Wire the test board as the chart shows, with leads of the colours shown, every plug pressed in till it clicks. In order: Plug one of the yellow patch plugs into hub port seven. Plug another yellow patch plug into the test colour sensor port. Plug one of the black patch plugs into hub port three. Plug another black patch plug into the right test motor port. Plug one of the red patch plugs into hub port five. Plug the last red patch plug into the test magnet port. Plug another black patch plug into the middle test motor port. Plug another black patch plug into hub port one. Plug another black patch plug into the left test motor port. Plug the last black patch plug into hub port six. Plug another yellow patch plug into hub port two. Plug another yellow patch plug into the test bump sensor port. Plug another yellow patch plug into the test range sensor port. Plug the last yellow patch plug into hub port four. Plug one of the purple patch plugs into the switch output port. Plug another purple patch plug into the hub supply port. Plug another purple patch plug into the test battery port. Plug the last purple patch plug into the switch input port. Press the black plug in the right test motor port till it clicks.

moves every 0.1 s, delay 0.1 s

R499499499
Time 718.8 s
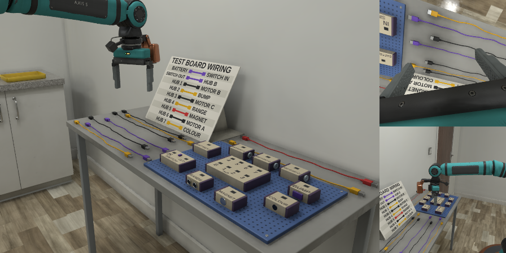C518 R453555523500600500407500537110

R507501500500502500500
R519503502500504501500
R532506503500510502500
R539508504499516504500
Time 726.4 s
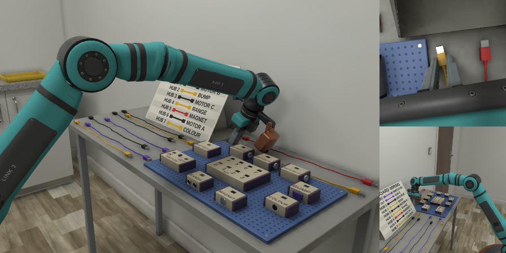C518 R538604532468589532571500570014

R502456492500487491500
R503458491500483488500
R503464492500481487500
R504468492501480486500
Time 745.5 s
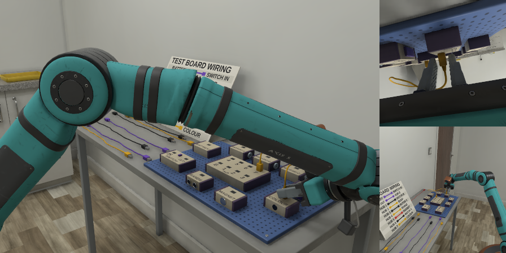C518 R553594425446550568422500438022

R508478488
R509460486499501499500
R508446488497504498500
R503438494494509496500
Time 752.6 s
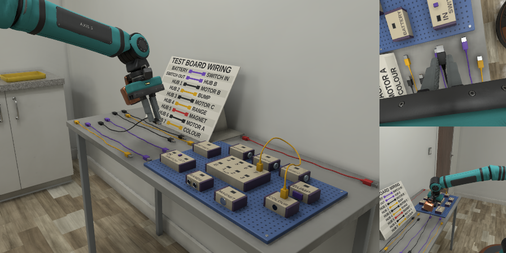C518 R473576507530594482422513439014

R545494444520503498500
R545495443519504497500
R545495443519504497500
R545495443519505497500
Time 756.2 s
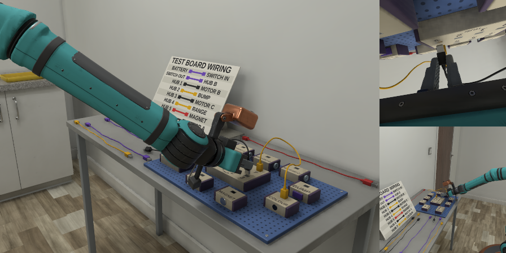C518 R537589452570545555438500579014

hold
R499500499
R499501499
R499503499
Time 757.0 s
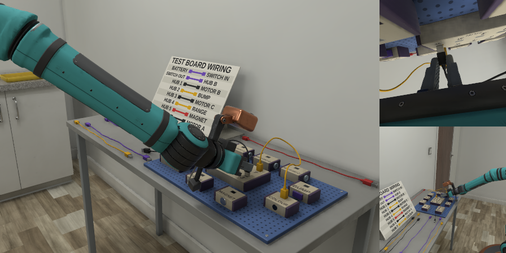C518 R537591452570545555438500578014

hold
hold
hold
hold
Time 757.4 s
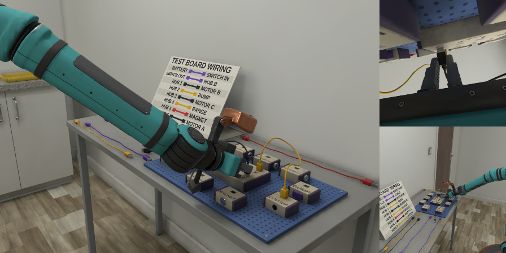C518 R537592452570545555438500578014

hold
R499502500
R500504500
R500508500
R501510501
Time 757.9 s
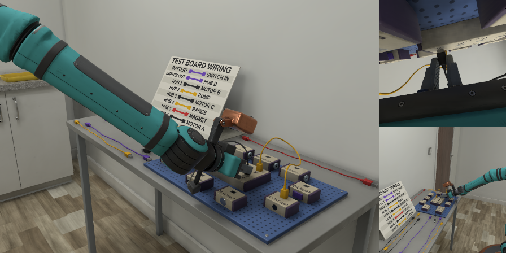C518 R537593452570545555438500579014

R501510501
hold
R500502501
R500500500
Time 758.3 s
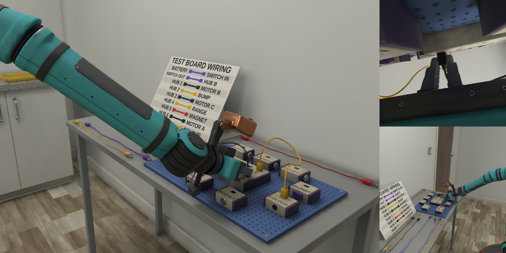C518 R537594452570544555438500578014

hold
hold
hold
R500499500500500500510
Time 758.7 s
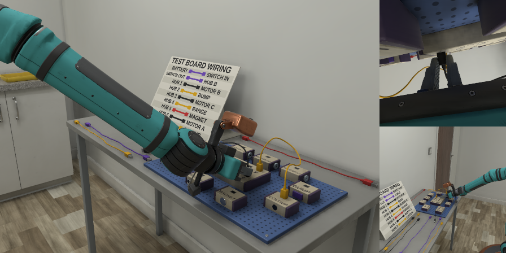C518 R537594452570545555438500578014

R500499500500500500508
hold
hold
R497496499
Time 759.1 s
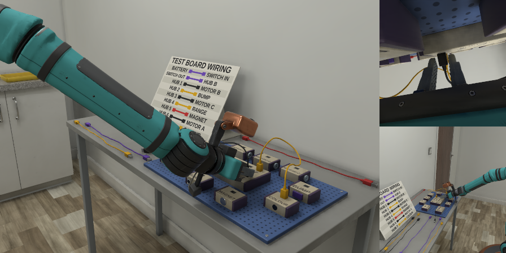C518 R537594452570545555438500578022

R492489495
R486477490
R482459491500498503500
R480445495499495506500
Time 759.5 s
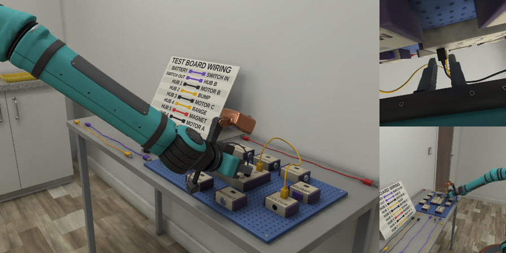C518 R535591451570545555438500578022

R477446507497491511500
R473455516495488515500
R468471524493486518500
R465484529491486520504
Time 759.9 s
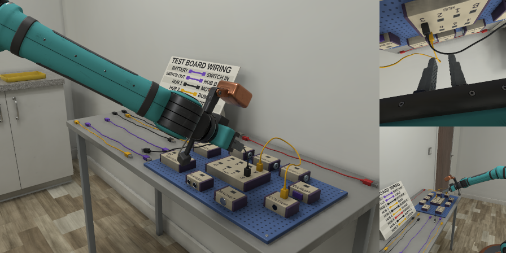C518 R527574454556556561430494571022

R462493533489487521500
R461497536487488521500
R459498538485491521500
R458498539484494521500
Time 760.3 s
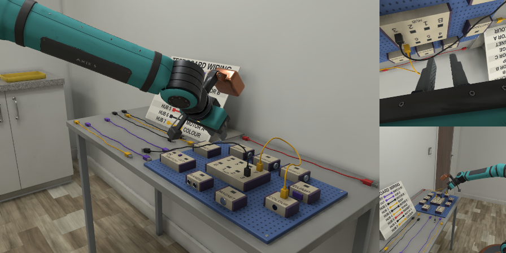C518 R517573464536572559424486563026

R457498540483499520500
R457498540483503519500
R458499539483507518500
R460499537483511517500
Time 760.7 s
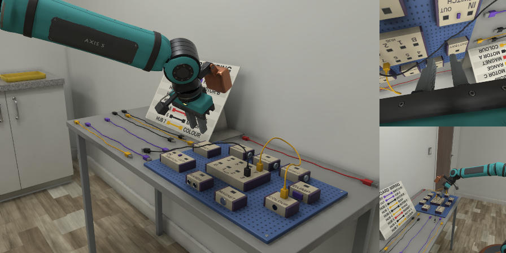C518 R504573476518587545426482565026

R464498534484514516500
R466498532486516515500
R468499529487518514500
R470500528488519514500
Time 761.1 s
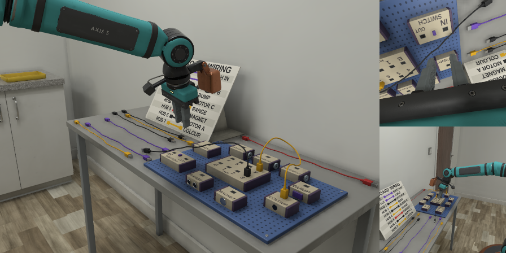C518 R493573487508596528440482578026

R472501526489520513500
R474503525490521513500
R475506523491522512500
R476508522492522512500
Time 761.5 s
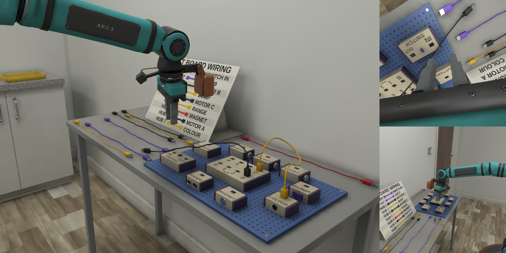C518 R484574496498599515462485591026

R478511520492522512500
R480513518493523512500
R481516517494523513500
R482517515495523512500
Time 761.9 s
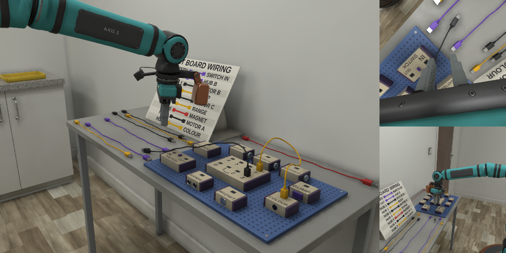C518 R478577502488599508487490599026

R484519514495523512500
R485521514495523512500
R485527514496523512500
R485534514497522512500
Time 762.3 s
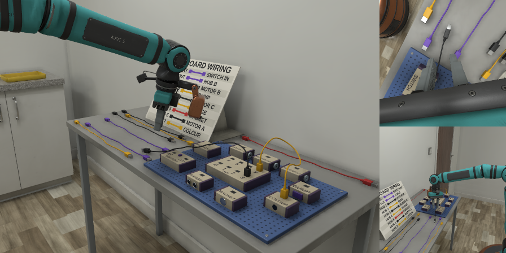C518 R473584507477597508514495599026

R485537512498516509500
R487534510499510506500
R491524507
R495513503500502501500
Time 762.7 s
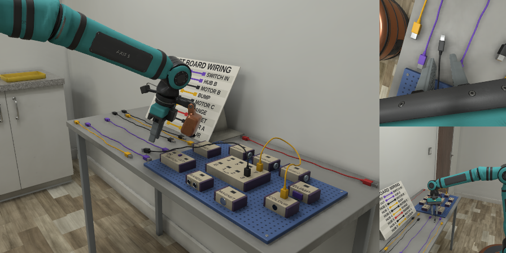C518 R469595511469595510531500595026

hold
hold
hold
R495502500498507498500
R490506500496513497500
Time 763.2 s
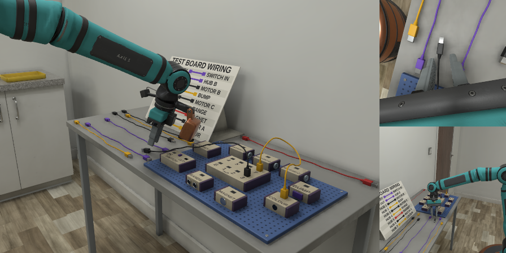C518 R469598511469595510532500595026

R486509501495519496500
R485510501494519495500
R489512500496515496500
R494513500
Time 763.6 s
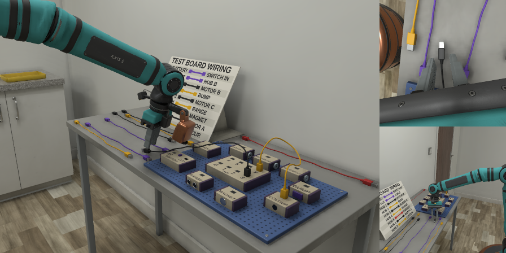C518 R465601512475596510549504587026

R498511499
R499509500
R499505500500500500500
hold
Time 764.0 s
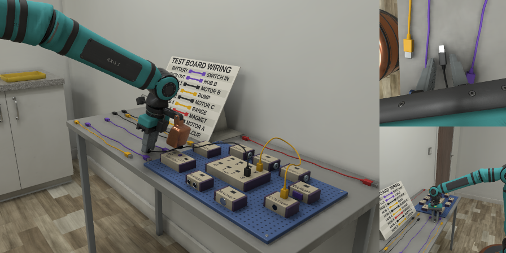C518 R464604512477597510553504585026

hold
R499499499500500500474
hold
hold
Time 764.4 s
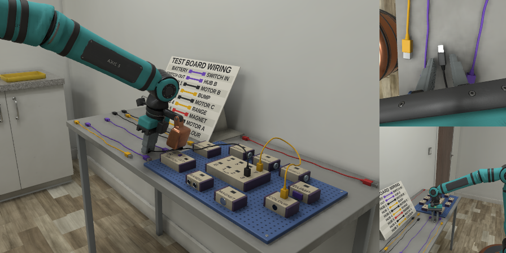C518 R464605512477597510553504585011

hold
hold
hold
R499486500
R500472499
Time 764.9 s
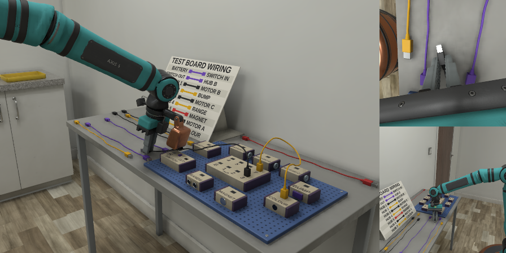C518 R464605512476597510553504585011

R504453497498500498500
R507440495496501495500
R511431494493502492500
R512427493490503489500
